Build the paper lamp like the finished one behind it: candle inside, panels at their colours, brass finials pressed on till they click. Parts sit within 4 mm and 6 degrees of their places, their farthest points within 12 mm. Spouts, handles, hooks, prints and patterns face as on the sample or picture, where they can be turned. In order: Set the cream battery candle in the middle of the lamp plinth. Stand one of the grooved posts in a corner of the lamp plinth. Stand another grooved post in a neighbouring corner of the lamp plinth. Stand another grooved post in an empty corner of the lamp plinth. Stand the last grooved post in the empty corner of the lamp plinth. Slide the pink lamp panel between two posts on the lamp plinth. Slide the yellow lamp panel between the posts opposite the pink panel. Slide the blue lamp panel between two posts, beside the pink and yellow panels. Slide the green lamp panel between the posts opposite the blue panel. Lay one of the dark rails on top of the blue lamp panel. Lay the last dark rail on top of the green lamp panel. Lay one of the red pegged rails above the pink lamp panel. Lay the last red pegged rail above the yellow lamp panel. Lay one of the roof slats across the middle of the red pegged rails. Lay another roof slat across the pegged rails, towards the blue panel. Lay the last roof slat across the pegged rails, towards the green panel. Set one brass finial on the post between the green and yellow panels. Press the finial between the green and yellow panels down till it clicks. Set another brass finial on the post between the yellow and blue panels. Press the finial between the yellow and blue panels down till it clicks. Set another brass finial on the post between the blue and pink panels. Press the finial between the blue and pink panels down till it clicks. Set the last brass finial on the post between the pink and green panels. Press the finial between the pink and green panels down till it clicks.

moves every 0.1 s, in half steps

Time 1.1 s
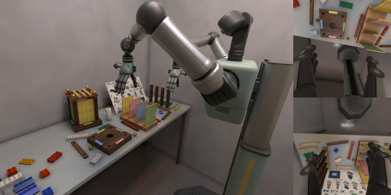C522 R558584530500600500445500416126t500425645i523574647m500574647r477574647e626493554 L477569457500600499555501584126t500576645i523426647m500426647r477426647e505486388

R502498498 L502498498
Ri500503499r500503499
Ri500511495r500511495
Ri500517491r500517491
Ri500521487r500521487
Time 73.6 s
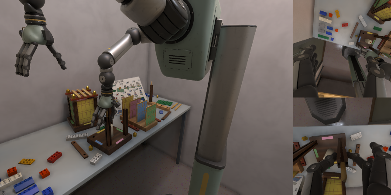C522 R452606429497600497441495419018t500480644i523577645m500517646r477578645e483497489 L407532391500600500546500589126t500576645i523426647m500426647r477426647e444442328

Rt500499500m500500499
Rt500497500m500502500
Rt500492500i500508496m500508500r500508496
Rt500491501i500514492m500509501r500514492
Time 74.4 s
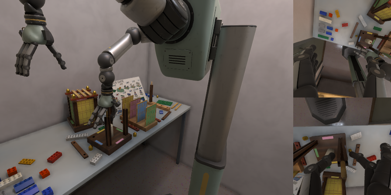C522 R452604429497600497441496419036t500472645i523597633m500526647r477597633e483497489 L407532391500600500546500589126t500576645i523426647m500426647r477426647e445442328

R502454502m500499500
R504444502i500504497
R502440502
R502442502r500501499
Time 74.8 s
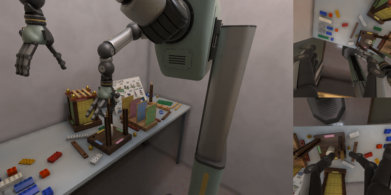C522 R452592429497600497441495419035t500472645i523603629m500526647r477602630e483490491 L407532391500600500546500589126t500576645i523426647m500426647r477426647e445442328

R504448506500502500500e502462508
R506454512500506500500t500498500m500502500e504468510 Le498502504
R510460522500508500500t500495500m500505500
R516468536500508500500t500494500m500506500
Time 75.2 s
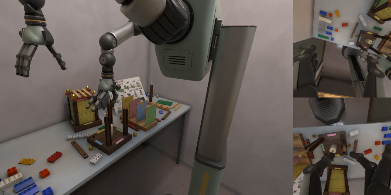C522 R453583432497600497438495422040t500470645i523603629m500528647r477602629e485484495 L407532391500600500546500589126t500576645i523426647m500426647r477426647e445442328

R518468554500510500500t500496500
R528476570500514500500
R533480586500518500500
R537486598500520500500e553486582
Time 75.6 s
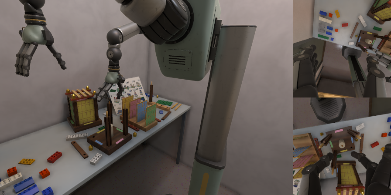C522 R459578449496600497429495429046t500467645i523603629m500532647r477602629e492480509 L407532391500600500546500589126t500576645i523426647m500426647r477426647e445442328

R539492602500522498500e559488580
R539496604502526498500e563496578
R539498604502526500500e569498574
R541500602500526500500e577500571
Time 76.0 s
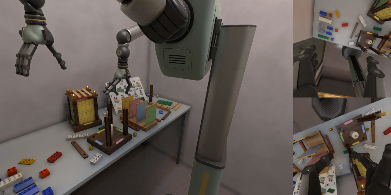C522 R467578471496600498417495444046t500467645i523603629m500532647r477602629e506478526 L407532391500600500546500589126t500576645i523426647m500426647r477426647e444442328

R539504602500528500500e578502563
R539506604502528500500
R541506606502528500500
R541506604500528500500
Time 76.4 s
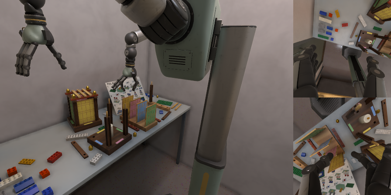C522 R475579493495600499407495463046t500467645i523603629m500532647r477602629e525479540 L407532391500600500546500589126t500576645i523426647m500426647r477426647e445442328

R539508602500530500500e582506537
R539508604500530500500
R537510602502530500500
R539512602502532498500
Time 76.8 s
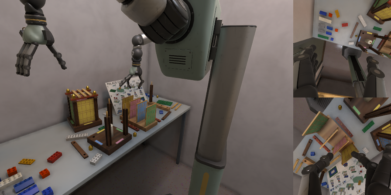C522 R483581516495600500401495485046t500467645i523603629m500532647r477602629e544481547 L407532391500600500546500589126t500576645i523426647m500426647r477426647e444442328

R539510600500530498500
R539510604500530500500e568504512
R539510602502530502500
R539510602502530500500
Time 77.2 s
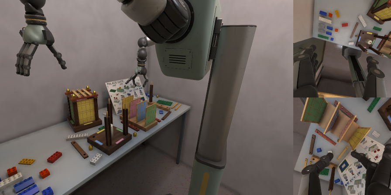C522 R492584538495600500400495507046t500467645i523603629m500532647r477602629e560483550 L407532391500600500546500589126t500576645i523426647m500426647r477426647e444442328

R539512600502530500500
R537512600502530500500
R537512598500528500500
R537510600500526500500e520504500
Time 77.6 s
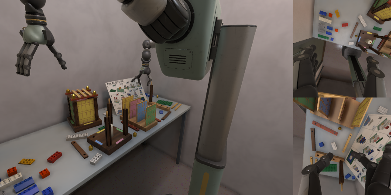C522 R500587560495600501404495529046t500467645i523603629m500532647r477602629e569486550 L407532391500600500546500589126t500576645i523426647m500426647r477426647e444442328

R539512600502526500500e512504500
R537512600502526500500e500504500
R539512598500526500500e492506500
R537512598502524500500e484504502
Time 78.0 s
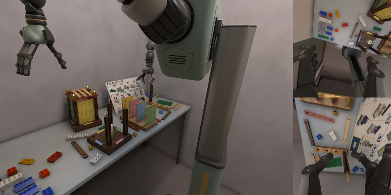C522 R508590583496600502412495547046t500467645i523603629m500532647r477602629e571487550 L407532391500600500546500589126t500576645i523426647m500426647r477426647e445442328

R537514598502524500500
R535514596502522500500
R535516588500518500500
R531514576502516500500
